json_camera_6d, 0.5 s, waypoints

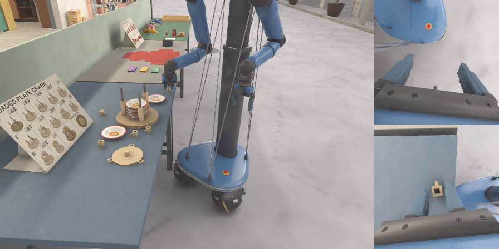R -126 -254 1712, -11 42 90, 98 -8 16, 35. L 308 -106 1426, -1 87 50, 73 35 -58, 94. Base. Camera 681, 1 -87 -50
{"right": {"position": [-0.126, -0.254, 1.712], "rotation": [-0.140, -0.903, 0.406, 0.984, -0.080, 0.162], "gripper": 0.035}, "left": {"position": [0.308, -0.106, 1.426], "rotation": [0.679, -0.360, 0.640, 0.734, 0.348, -0.583], "gripper": 0.094}, "base": [0.000, 0.000, 0.000]}

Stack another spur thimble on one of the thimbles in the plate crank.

{"right": {"position": [-0.127, -0.238, 1.722], "rotation": [-0.140, -0.900, 0.412, 0.984, -0.078, 0.163], "gripper": 0.035}, "left": {"position": [0.308, -0.106, 1.426], "rotation": [0.679, -0.360, 0.640, 0.734, 0.348, -0.583], "gripper": 0.094}, "base": [0.000, 0.000, 0.000]}
